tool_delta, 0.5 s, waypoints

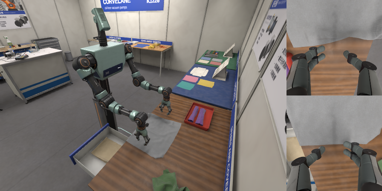R -23 829 633, 0 100 0, 83 0 -56, 47, tips 0 -32 145, 12 31 146, -12 32 146. L 203 829 969, 0 100 0, -83 0 56, 47, tips 0 33 146, 12 -32 147, -12 -31 147. Base. Camera 1716, -1 55 84, 100 2 0

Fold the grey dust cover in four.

R500500506500500500499t500500500i500500500m500500500 L500500506500500500499t500500500i500500500m500500500 B500500500
